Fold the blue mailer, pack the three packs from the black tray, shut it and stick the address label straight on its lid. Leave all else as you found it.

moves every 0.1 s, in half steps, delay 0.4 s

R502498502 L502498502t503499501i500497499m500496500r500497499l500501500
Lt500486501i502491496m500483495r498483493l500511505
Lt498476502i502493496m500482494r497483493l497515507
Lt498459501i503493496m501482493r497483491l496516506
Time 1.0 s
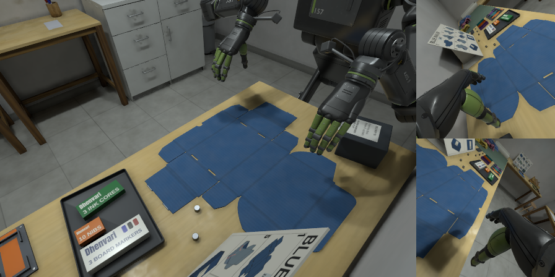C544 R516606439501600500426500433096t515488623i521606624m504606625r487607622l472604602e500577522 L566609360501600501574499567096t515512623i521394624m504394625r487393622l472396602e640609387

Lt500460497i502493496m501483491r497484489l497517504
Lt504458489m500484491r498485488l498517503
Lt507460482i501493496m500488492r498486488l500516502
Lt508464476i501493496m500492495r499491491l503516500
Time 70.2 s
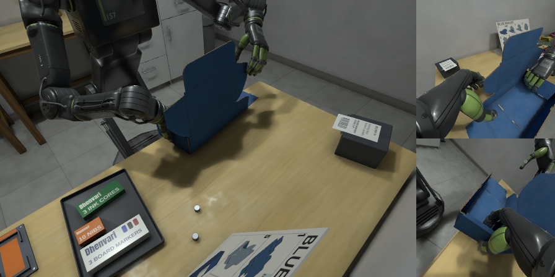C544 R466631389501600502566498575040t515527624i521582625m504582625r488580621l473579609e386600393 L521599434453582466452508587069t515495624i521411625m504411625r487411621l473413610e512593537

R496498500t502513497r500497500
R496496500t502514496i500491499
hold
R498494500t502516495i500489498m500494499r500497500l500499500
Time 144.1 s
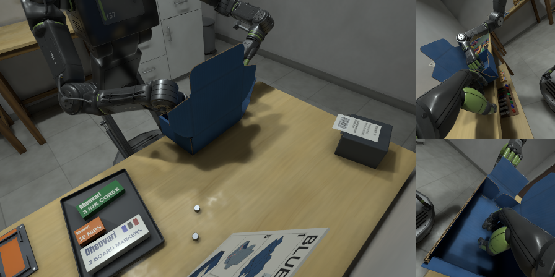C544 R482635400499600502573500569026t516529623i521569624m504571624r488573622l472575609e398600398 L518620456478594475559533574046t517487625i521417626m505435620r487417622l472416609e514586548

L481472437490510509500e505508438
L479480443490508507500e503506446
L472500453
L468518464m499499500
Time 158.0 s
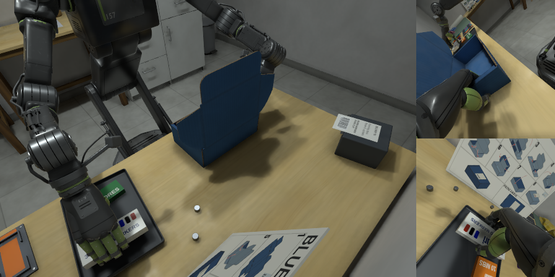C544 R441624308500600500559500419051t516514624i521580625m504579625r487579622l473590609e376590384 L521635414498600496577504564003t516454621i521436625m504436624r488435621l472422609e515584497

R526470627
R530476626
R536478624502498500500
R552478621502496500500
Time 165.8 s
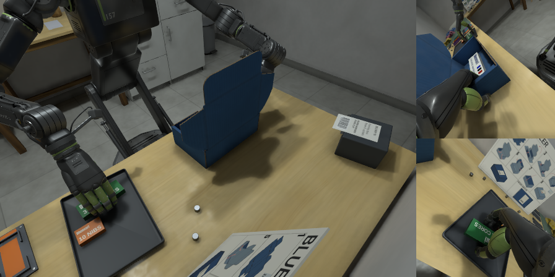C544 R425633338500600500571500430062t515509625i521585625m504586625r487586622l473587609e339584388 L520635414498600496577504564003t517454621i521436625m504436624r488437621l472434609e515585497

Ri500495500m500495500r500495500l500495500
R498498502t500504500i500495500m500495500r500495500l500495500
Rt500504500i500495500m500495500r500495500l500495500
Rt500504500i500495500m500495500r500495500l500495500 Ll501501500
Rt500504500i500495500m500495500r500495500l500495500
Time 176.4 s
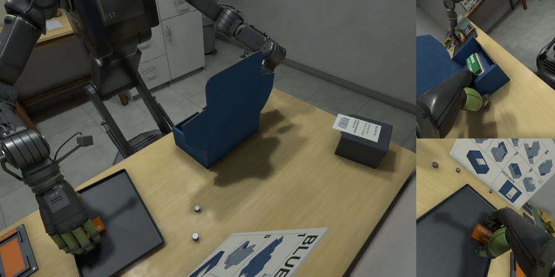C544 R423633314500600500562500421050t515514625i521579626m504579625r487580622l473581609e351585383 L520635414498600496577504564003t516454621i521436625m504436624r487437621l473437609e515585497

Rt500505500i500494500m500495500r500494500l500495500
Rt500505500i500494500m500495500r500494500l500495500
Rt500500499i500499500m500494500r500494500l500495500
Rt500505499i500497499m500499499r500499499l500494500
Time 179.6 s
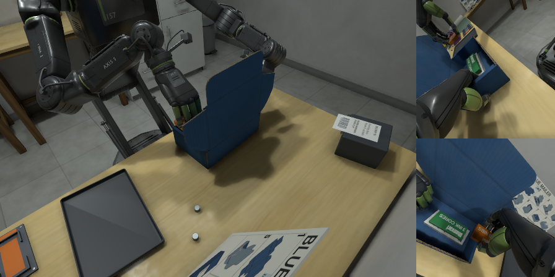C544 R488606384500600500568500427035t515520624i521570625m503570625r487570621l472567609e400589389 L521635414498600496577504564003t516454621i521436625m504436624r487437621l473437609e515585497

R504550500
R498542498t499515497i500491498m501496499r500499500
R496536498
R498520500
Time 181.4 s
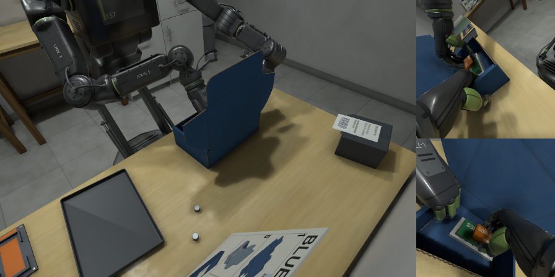C544 R497624389500600500569500428035t515520624i521570625m504570625r487570622l472567609e405594396 L521635414498600496577504564003t516454621i521436625m504436624r487437621l473438609e515584497

Rr500508500l500513500
Rt501498500i500505500l500510500
hold
R498490502t501508500i500495500m500495500r500495500l500496500
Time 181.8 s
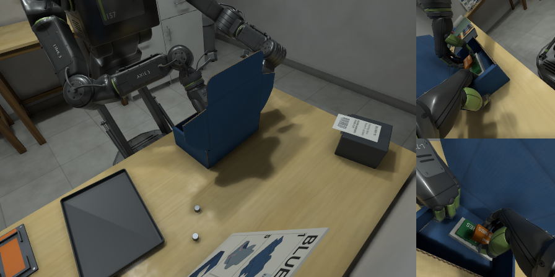C544 R497624389500600500569500428048t514514625i521577626m504577625r487578622l472575610e405594396 L521635414498600496577504564003t516454621i521436625m504436624r487437621l473438609e515584497

R494454506l500496500 L498498500500500500500
R492414508t500507500i500495500m500495500r500495500 L500498500
R490394505502498496500t500505500i500495500m500495500r500495500l500496500e513462475
R490390503507496488500t500504499i500497499m500499499l500496500e502450460 L498496502500500500500
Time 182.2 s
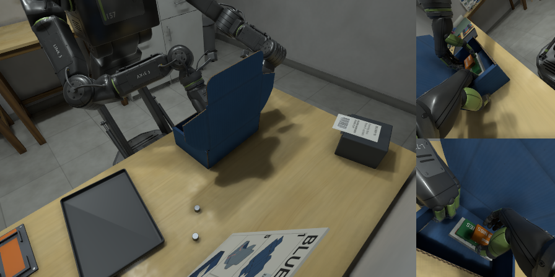C544 R497623389500600500569500428046t515516625i521578626m504577625r487578622l472579610e406594396 L521635414498600496577504564003t516454621i521436625m504436624r487437621l473438609e515584497

R486382499513496479500t500502500i500497500m500497500e490454459
R484372495517494473500t500505499i500497500e486464467
R484372493520492469500t500499500i500501500m500501500e487472475
R486372493520492467500t500499500i500499500m500499500
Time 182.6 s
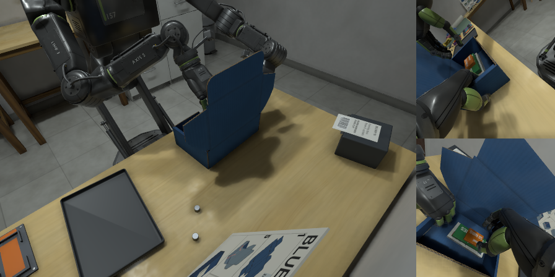C544 R495600390506600503570498429035t516523624i521572625m504573625r487572622l472575609e407586391 L521635414497600496577505564003t516454621i521436625m504436624r487437621l473438609e515585497

R491376486520492467500
R501386476520492467500i500499500m500499500
R522420455515494471500
R543460440513496477500
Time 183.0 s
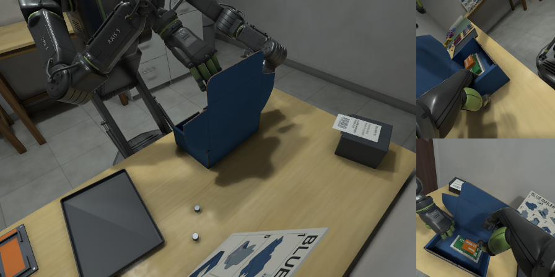C544 R494576389526595516572492432033t515523624i521571625m504572625r487572622l472574609e405579385 L521635414497600496577505564003t516454621i521436625m504436624r487437621l473438609e515585497

R553496445509496484500 L498500500
R552520463507498488500 L498502500
R541538488 L498504502
R530546510 L498508504
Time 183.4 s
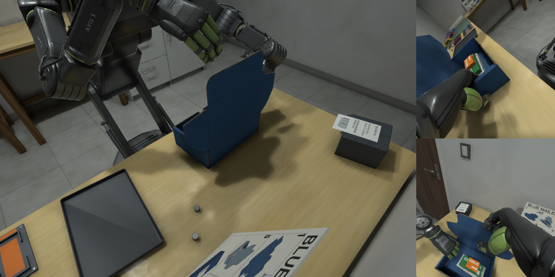C544 R501557379545584530573485434033t515523624i521570625m504571625r487572622l472574609e406575383 L521635414497600496577505564003t516454621i521436625m504436624r487437621l473438609e515584497

R523546519 L500512504
R521544519 L500514504
R513528513
hold
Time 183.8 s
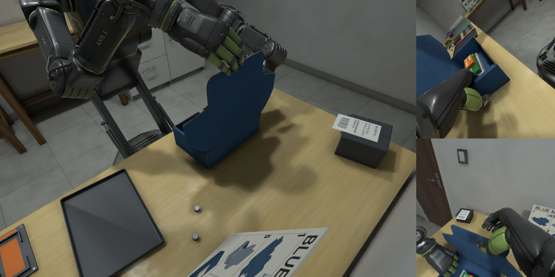C544 R509565377548582532573483434033t515523624i521570625m504571625r487572622l472574609e409577386 L521635414497600495577505564003t516454621i521436625m504436624r487437621l473438609e514585497

L498514504
hold
Rt500505500i500496500m500495500r500494500l500496500
R498498500500500498500
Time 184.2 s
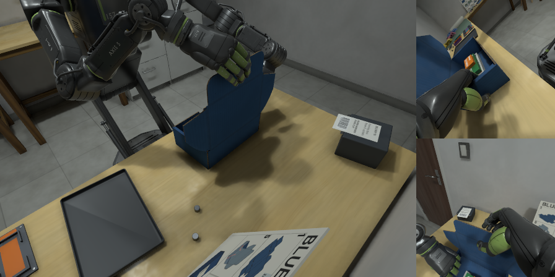C544 R512570379548582532573483434033t515523624i521570625m504571625r487572622l472574609e409581388 L521636414497600495577505563003t516454621i521436625m504436624r487437621l473438609e514585497

R498498498i500496500r500494500l500496500
Rt500504500i500495500m500495500r500494500l500495500
Rt499504500m500495500r500494500l500495500
Ri500495500r500494500l500494500
Rt500504500i500495500m500495500r500494500l500494500
Rt500504500i500495500m500495500r500494500l500494500
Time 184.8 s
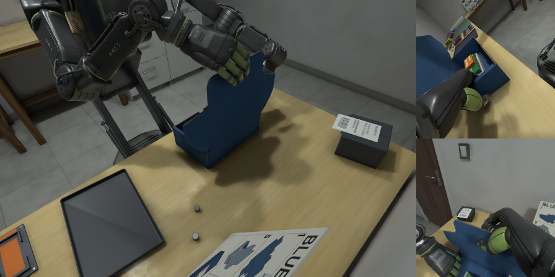C544 R512570379549581532573483434024t516527624i521566625m504566625r487565622l472570610e409581388 L521636414497600495577505563003t516454621i521436625m504436624r487437621l473438609e514585497

Rt500504500i500495500m500495500r500494500l500494500
Rt500504500i500495500m500495500r500494499l500494500
Rt500504500i500495500m500495500l500494500
Rt500505500i500494500m500495500l500495500 Li499522491r501504499
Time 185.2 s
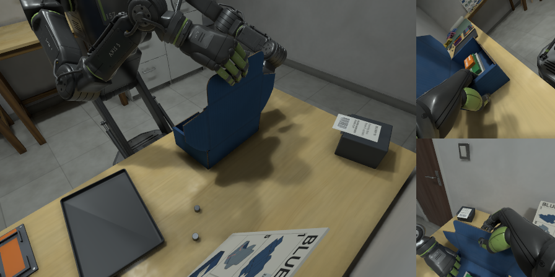C544 R512570379549581532573483434012t515532624i521560625m504559625r487557622l472562610e409581388 L521636414497600495577505563003t516454621i521436625m504436624r487437621l473438609e514585497

Rt500505500i500495500m500495500r500499500
Rt500502500i500498500m500499500r500498500l500497500
Rt500506498i499496498m500499499r500497500l500496500
Rt501513495i499493496m500498498
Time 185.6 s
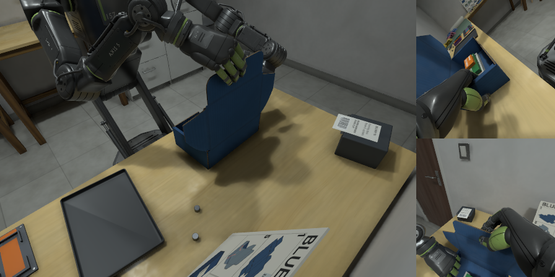C544 R511570379549581532573483434002t515537624i521554626m504553625r487551621l472554610e409581388 L521636414497600495577505563003t516454621i521436625m504436624r487437621l473438609e514585497

Rt502517493i499490496m500497498
Rm500497498r501498499
Rt501516494i499489496m500496498r501497499
R494500504492500492500
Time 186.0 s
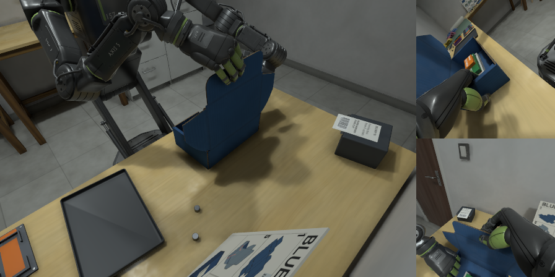C544 R511570379549581532573483434000t515538625i521553626m504552625r487549621l472551610e409581388 L521636414497600495577505564003t516454621i522436625m504437624r488437621l473438609e514585497

R490502509479500479500
R485506511467500470500 L498514504
R483510511466500466500
R486514509466500466500
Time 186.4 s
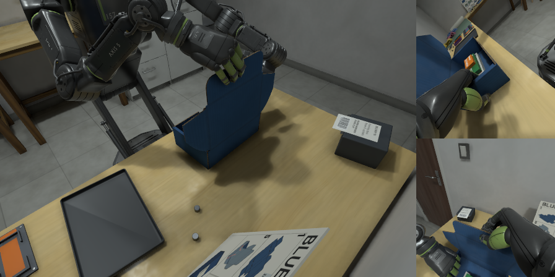C544 R511570379550581531573479434000t515539624i521553626m504552625r487549622l472550610e408582389 L521636414497600495577506564003t516454621i522436625m504437624r488437621l473438609e514585497

R490520507466502468500i500487495
R494528502466502468500
R498534500464500468500t498513495i499485494
R502542496466500468500t496512495i498486495
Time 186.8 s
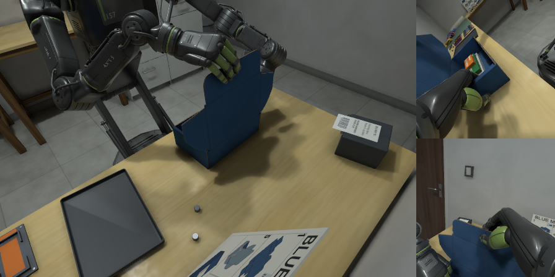C544 R509571382571570510562444445000t517541624i521555626m504551624r488548621l472550610e398594392 L521635414497600495577505564003t516454621i522436625m504437624r488437621l473438609e514585496

R506554492466502468500
R511564489465502470500
R513570487467502470500t495509497i498481493m501493498r501495498l501499499
R517572485469502472500
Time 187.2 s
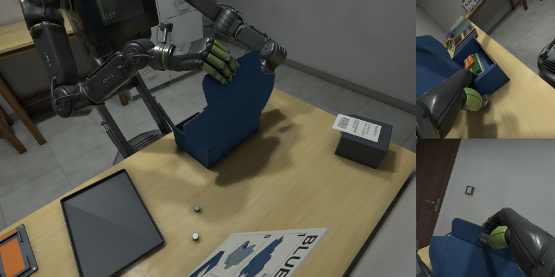C544 R508573382585552496547421461000t519543623i522557627m504552625r488548621l472550610e390604400 L521635414497600495577505564003t516454621i522436625m504437624r488437621l473438609e514585496

R517568483471502475500t495511496i498486494m501493497r502492496l502497499
R515554487481500481500t496516494i497491496l502498499
R508534492
hold
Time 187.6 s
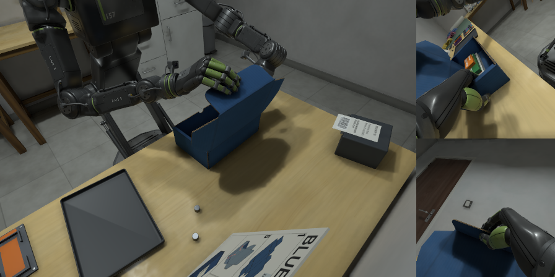C544 R511584379595525484523404487000t517538625i523551625m504553626r487552623l472551610e390611409 L521635414497600495577505564003t516454621i522436625m504437624r488437621l473438609e514585496

hold
R492504508510500508500t499513495i500494498m500496498r501493497l502498499 L500510502t502478488i498516494m500506498
R481490517515500515500t499504498i500498499m500498499r500497499l501499500 L500506502502500500500t500492496i499506498m500502499r500501500
R477482523519500517500t500499500i500501500m500501500r500501500l500501500 L500502502t500501500i500499500m500499500r500499500l500499500
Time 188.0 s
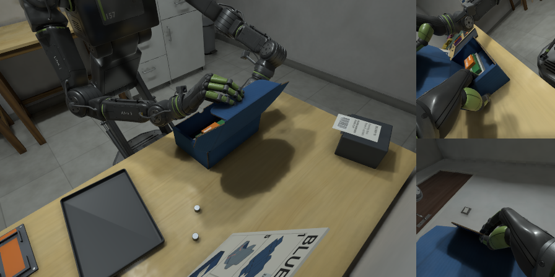C544 R513587378597516482515401494000t515538625i520551625m504553626r487554623l471552610e393611411 L521635414497600495577505564003t516454621i522436625m504437624r488437621l473438609e514585496

R477478523519500517500t500497500i500503500m500503500r500503500l500502500 L500500502500500500500t500503500i501497500m500497500r500497500l500496500
R479474521517500515500t500495500i500505500m500505500r501505500l500504500 L500498502t500505500i501495500m500495500r500495500
R479474521515500513500t500484499i500519499m500513499r499519498l502523499 Lt499523502i500486500m500486501r500487500l500488500
R479472521515500513500t500483500i500528499m501519499r501521498l501523499 Lt499524503i500485500m500487501r500490501l500488500
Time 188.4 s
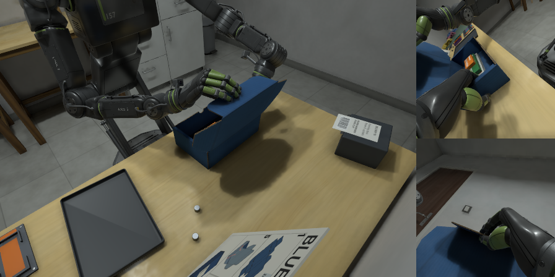C544 R510584381595524483522403487002t515536625i521552625m504554626r486555624l471552610e389612411 L521635414497600495577505563005t516455621i521435625m504436624r488437621l473437609e514585496

R479472519511500511500t500487500i500525498r501515498l501517499 Lt499519502i499493500m500493501
R487480511506500506500i500509500m500509500l501508499 Lt499508501i499502500m500501500
Ri500497500
Ri500494501l500502500 Lm500502500
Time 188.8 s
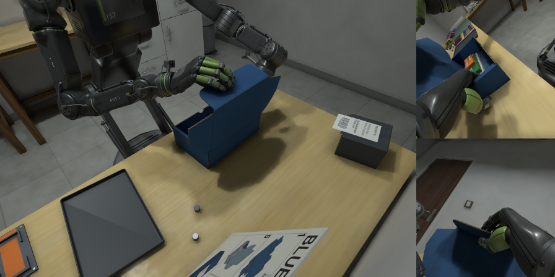C544 R506580385592536487533409476029t515524624i521569625m504566625r486570622l472570610e385613410 L521636414497600495577506563035t516473623i522423625m504424625r488426621l473427609e514585496

R498498502
R494494502502498502500 L498490500
R476482503503498518500 L496458502
R456468504504494536500e466446412 L494422504498500498500
